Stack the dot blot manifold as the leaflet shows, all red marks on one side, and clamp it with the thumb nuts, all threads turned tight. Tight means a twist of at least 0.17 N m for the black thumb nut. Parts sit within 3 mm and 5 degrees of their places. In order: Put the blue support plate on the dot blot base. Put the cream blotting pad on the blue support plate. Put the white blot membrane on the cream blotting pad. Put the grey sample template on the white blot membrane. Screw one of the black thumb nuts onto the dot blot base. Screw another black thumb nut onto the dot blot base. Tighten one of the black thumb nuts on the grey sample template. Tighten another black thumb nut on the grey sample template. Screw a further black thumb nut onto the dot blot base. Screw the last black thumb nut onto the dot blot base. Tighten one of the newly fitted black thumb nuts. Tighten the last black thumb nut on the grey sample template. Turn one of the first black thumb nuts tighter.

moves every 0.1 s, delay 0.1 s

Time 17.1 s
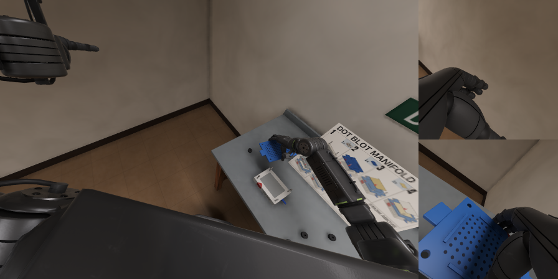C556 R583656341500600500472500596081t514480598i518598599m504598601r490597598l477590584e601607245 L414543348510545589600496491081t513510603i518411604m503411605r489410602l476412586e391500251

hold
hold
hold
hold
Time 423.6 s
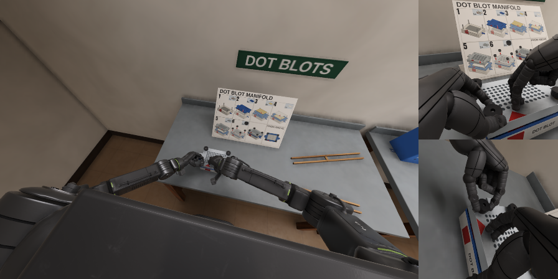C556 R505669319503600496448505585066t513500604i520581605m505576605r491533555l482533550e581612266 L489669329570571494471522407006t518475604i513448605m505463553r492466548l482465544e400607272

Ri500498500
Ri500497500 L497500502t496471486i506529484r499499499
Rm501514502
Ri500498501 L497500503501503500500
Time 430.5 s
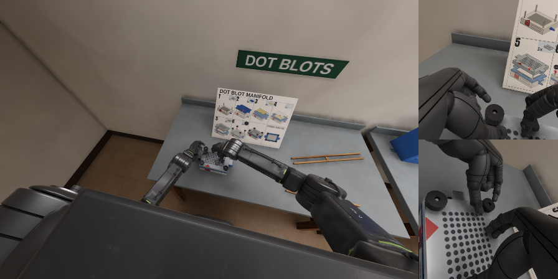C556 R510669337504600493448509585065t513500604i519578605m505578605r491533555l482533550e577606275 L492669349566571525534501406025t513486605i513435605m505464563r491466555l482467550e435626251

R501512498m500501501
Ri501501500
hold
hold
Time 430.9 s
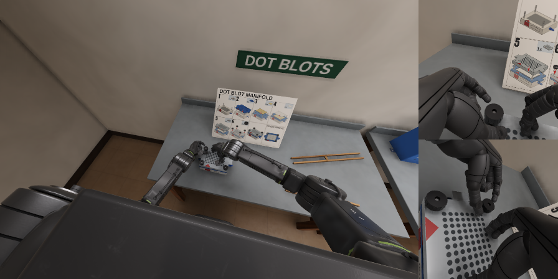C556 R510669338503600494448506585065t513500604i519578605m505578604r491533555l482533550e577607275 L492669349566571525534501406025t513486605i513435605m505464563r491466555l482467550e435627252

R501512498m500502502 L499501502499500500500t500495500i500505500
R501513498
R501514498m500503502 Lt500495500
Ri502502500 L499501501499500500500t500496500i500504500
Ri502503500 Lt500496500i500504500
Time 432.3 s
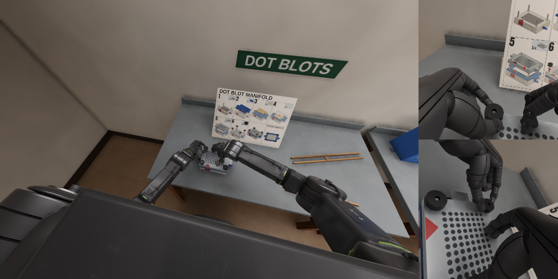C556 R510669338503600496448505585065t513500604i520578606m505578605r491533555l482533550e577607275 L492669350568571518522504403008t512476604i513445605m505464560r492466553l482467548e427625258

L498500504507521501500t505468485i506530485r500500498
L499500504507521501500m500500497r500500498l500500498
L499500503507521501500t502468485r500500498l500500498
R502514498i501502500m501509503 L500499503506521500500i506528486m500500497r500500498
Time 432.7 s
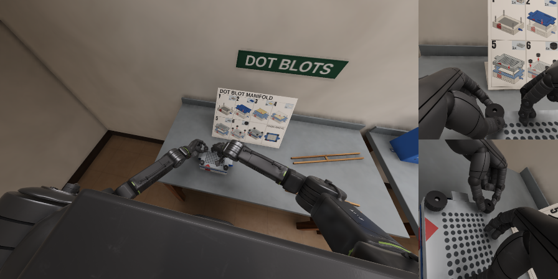C556 R510669338503600496448506585066t513500604i521581605m505577604r491533555l482533550e578607275 L493669350570571507498512401008t517476604i513447604m506464556r492466551l482466546e415617271

Ri500501500 L500499503506521500500
Rm501510503 L499499503507521500500t499468485m500500498r500499498l500500498
Ri499500500m501511503 L499500503507521500500
Ri499500500 L498499503506520499500
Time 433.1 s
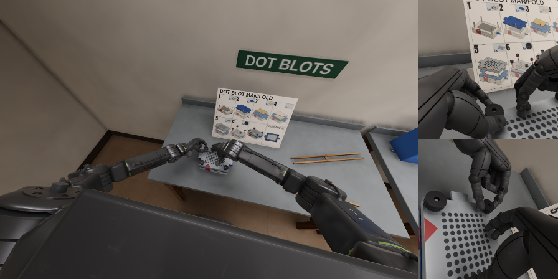C556 R510669338503600496448505585065t513500604i521581605m505576605r491533555l482533550e578607275 L493669350571571496475520405008t519475604i513447604m506464554r492466548l482466544e409605288

Ri499499500m501512502 L498499503504515500500t496468485i506528486m500499499r500499499l500499499
Rm501513502
Lt493468484m500499499
Ri498498500m501514502
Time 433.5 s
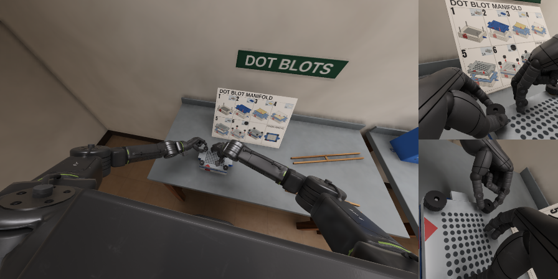C556 R510669338503600496448505585066t513500604i521581605m505576604r491533555l482533550e577607275 L492669350570571490463524410008t521475605i513447604m506463553r492465547l482465543e409599297

Lt491468484r500499499
Ri498497501 L500501501500500500500
Ri499497501
hold
Ri499496501m501514502 L499500501t490468484i505528486
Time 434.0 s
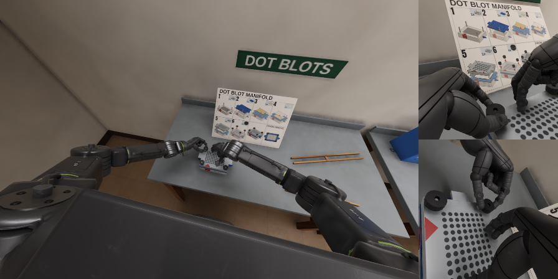C556 R510669338503600496448505585066t513500604i520581605m505577605r491533555l482533550e577607275 L492669350570571491464524410008t521475605i513447604m506462553r492464547l482465543e409599297

Lt490473488i505525488
L499500501497497500500t495488497i502511497
Ri499495500 L499499501495493501500t500501500i500499500
L499498500492488501500
Rm501515502 L499496499490485501500t500501499i500498500
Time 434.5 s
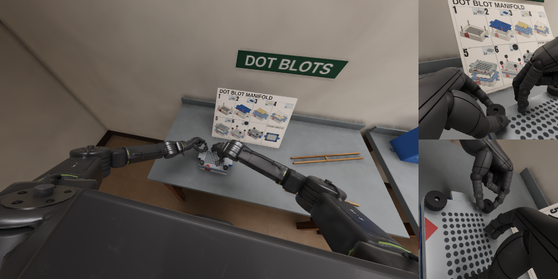C556 R510669338503600496448505585065t513500604i520580605m505576605r491533555l482533550e577607275 L492669350570571492468521407011t521478605i513446604m506462553r492464547l482465543e408601294

R501510497i500495500 L500494499488483501500t500501499i500498500
R501504497 L500490500487482501500t500504499i500496500
R502491497496502500500 L495482497490484500500t496510500i500489501m500501504r500501501l500500501
R504477497497505504500i501502500m502515500 L487473493494486500500t494503501i500495501m500502506r500502505l501502505
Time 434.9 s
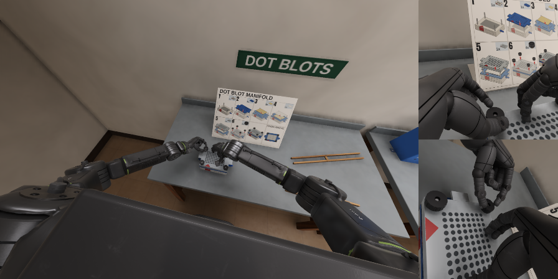C556 R510668337504600495448507585064t513500604i519575605m505579606r491533555l482533550e578607274 L492666350571571496487507401015t520480604i513443604m506462553r492464547l482465543e408609281

R507470495499508509500t500494500i501509500m501516497 L474469483497488500500t494506500i500492500m500501507r500501504l500501503
R511471490501511513500t500489499i500514499m500504498 L462469473499487500500t496508500i500490500m500500505r500501506l501502503
R517480485502513515500i500511499m499498500 L453472464499487499500t498514500i500484500m500499504l500501503
R521485483502514516500m499494501 L449476462499487498500t498517500i500482500r500501504
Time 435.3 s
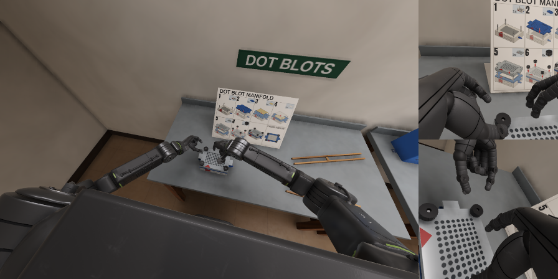C556 R512660334493600494456502590081t513493604i520586605m506595605r491533555l482533550e586607267 L483656343571571504503502400030t514489605i513431605m506464560r492466552l482467547e400609262

R524488482502514517500 L454481465499488498500t499518499i500484498l500500502
R525489481501513517500 L461486471499490498500t499514498i500490498
R527491480500513517500 L472490478499491498500l500500501
R528491479500513517500 L480493484499493498500t500503499
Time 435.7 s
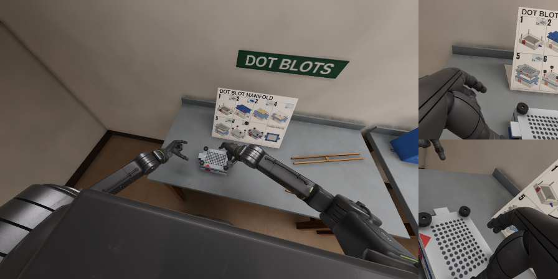C556 R519655329472596499472493596081t513489603i520589604m506590606r491533555l482533550e595608255 L467649333571569513517501401059t512509604i512412604m506463562r492467555l482467549e393603246

R529491478499513517500e526493461 L489496490
R529491478498513517500e525491462
R528492478497513518500e523489463 L499500498500499500500
R527493479497513518500e521489464
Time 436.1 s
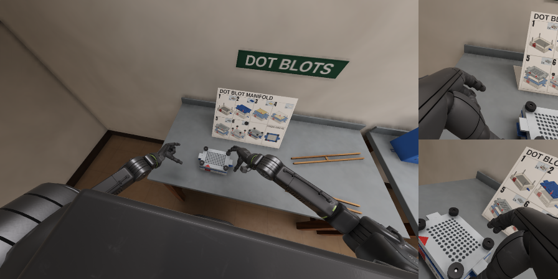C556 R529652323454589503489491599081t513489603i520589604m506590606r491533555l482533550e604606242 L463648330571568516522500402061t512511603i512411604m506463562r492467555l482468550e392602242

R525494480497512518500e518487467
R523494482496511518500e516487470
R519496485496509516500e512488476
R514497489496508514500e509491483
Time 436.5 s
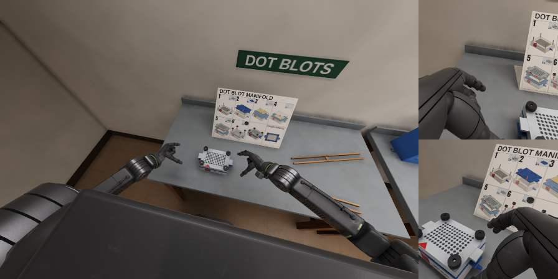C556 R537649316437577507505495600081t513489603i520589604m506590606r491533555l482533550e609601231 L463648330571568516522499403061t512511603i512411604m506463562r492467555l482468550e392603242

R509498492497506510500
R506499495498504508500
R503499497499503505500
hold
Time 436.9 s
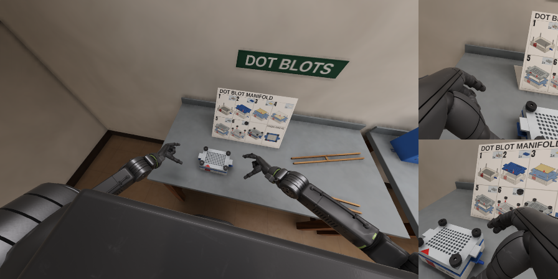C556 R540648314428569509512499599081t513489603i520589604m506590606r491533555l482533550e611599228 L463648330571568516522500403061t512511603i512411604m506463562r492467555l482468550e392603242

hold
hold
hold
hold
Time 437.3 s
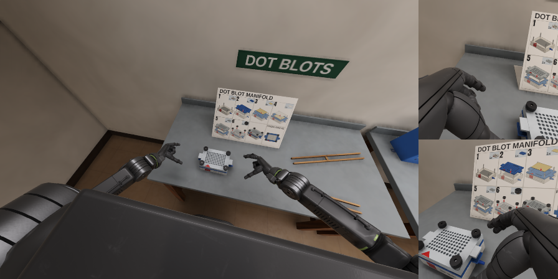C556 R540648314427568510513500599081t513489603i520589604m506590606r491533555l482533550e611600228 L463648330571569516522500403061t512511603i512411604m506463562r492467555l482468550e392603242

R500500498
hold
hold
R500500498
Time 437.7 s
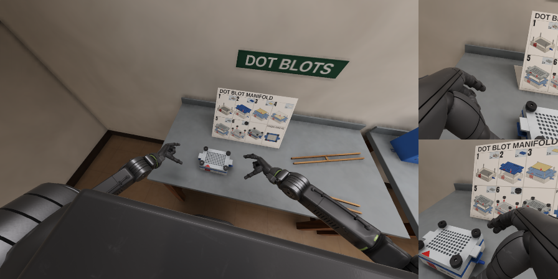C556 R540648314427568510513500599081t513489603i520589604m506590606r491533555l482533550e611600228 L463648330571569516522499403061t512511603i512411604m506463562r492467555l482468550e392603242

hold
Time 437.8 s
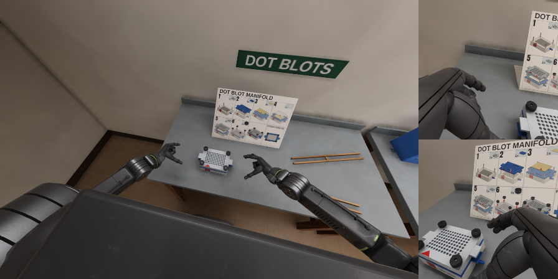C556 R540648314427568510513500599081t513489603i520589604m506590606r491533555l482533550e611600228 L463648330571569516522500403061t512511603i512411604m506463562r492467555l482468550e392603242

hold
hold
hold
hold
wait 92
done
